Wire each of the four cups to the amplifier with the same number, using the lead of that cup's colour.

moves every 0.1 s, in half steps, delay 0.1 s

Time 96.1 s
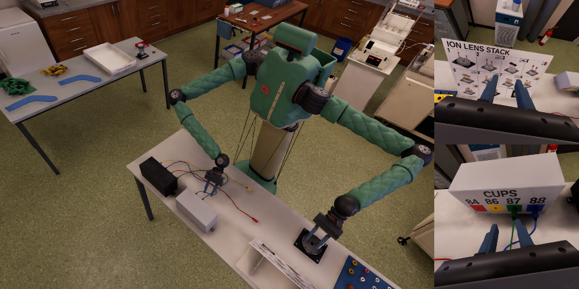C549 R510808425468569435410499543036e453733555 L617746334445567450433500574036e756698428

R552480530502462499500e486472514
R553482532502462499500e489470509
R556482532502462499500e490464503
R556486532502464499500e492466499
R558488531502464499500e495468494
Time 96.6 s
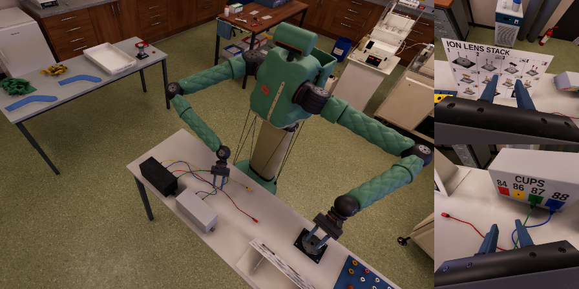C549 R524804433492570430401499510036e449725560 L617746334445567450433500574036e756698428

R558492531503462500500e497468490
R558492528501462502500e499464483
R559494530502464499500e501458476
R560496531502462499500e503466478
R559500530502462499500e504482482
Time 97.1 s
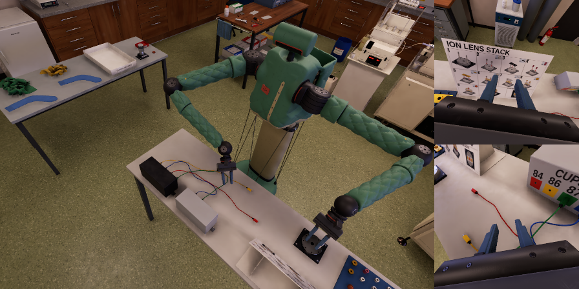C549 R540802440516572432403499476036e447715559 L617746334445567450433500574036e756698428

R558502528502464499500e507490479
R559504527503464500500e511490471
R561508526503462500500e514472456
R561512523500462500500e520452438
R559516520500464500500e529434421
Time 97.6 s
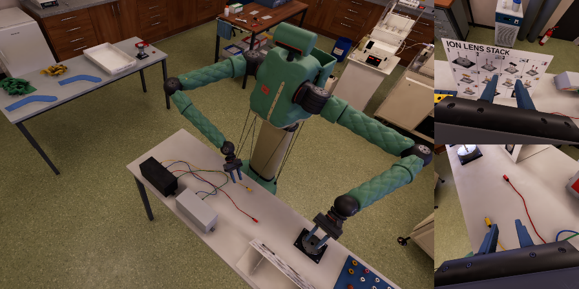C549 R556804447538573443417499444036e449712554 L617746334445567450433500574036e756698428

R558520518502464499500e539424408
R548522513503468500500e544430410
R537520509503474500500e546436416
R529522505500482500500e541464432
R524520501500490500500e535488447
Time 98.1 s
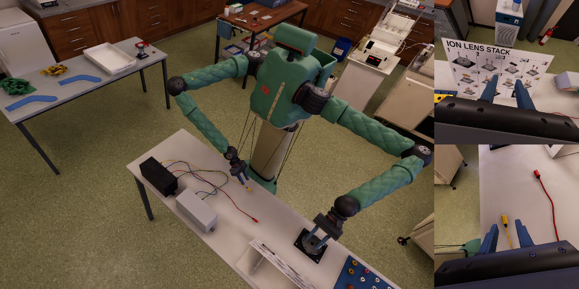C549 R569810449552573456436500423036e456698536 L617746334445567450433500574036e756698428

R516518500
R512510499
R507508499
hold
hold
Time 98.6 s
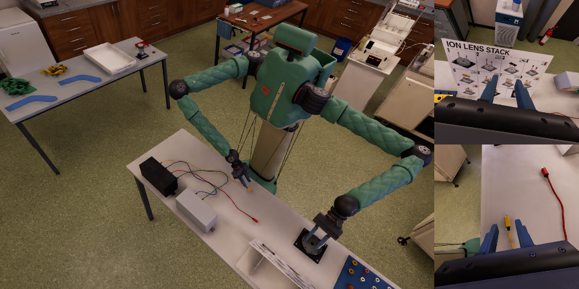C549 R572815448554573458438500421036e460699531 L617746334445567450433500574036e756698428

hold
hold
R501498504
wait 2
R510510497
R518524491
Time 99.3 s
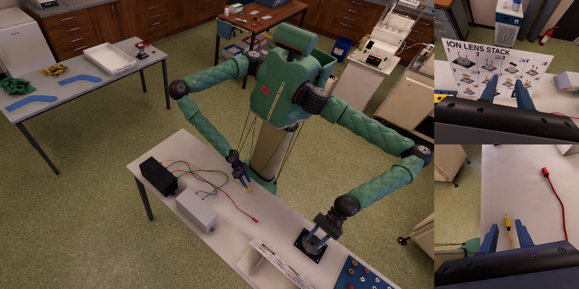C549 R572815448554573458438500422036e460700531 L617746334445567450433500574036e756698428

R521530491
R517530492
R512528496
R507524499
R504514502
